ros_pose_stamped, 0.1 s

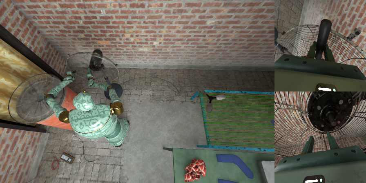R 685 95 1070, 99 9 4, 4 -2 -100, 44. L 714 325 1052, 87 5 -48, 48 2 88, 26. Base. Camera -298 -416 2359, 40 -3 -91, -17 -98 -4
right_pose: {position: {x: 0.6854, y: 0.0950, z: 1.0703}, orientation: {x: -0.519, y: 0.461, z: -0.491, w: 0.527}}
right_gripper: {position: 0.0443}
left_pose: {position: {x: 0.7143, y: 0.3251, z: 1.0515}, orientation: {x: 0.593, y: 0.625, z: 0.369, w: 0.349}}
left_gripper: {position: 0.0262}
base: {forward: 0.0000, left: 0.0000, turn_left: 0.000}

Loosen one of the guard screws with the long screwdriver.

right_pose: {position: {x: 0.6849, y: 0.0947, z: 1.0702}, orientation: {x: -0.519, y: 0.461, z: -0.491, w: 0.527}}
left_pose: {position: {x: 0.7140, y: 0.3250, z: 1.0522}, orientation: {x: 0.593, y: 0.624, z: 0.369, w: 0.350}}
left_gripper: {position: 0.0005}
base: {forward: 0.0000, left: 0.0001, turn_left: 0.000}
